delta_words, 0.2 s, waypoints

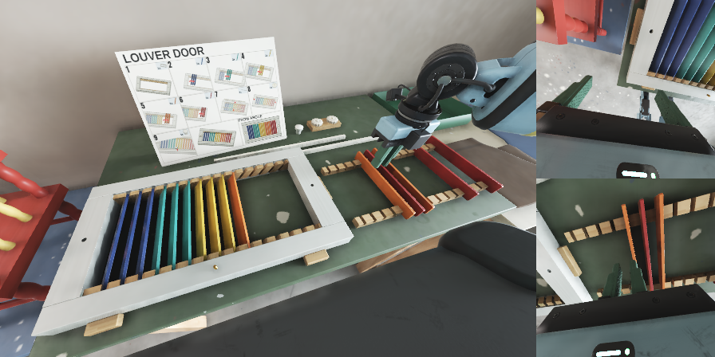R 288 326 323, -3 100 -1, 96 4 27, 16. L -396 229 29, 0 100 0, 96 0 28, 110. Base. Camera 1258, 0 77 63, 100 0 0

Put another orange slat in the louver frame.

R right 16 down 11 away 4 tipright 2 L right 0 B500500500
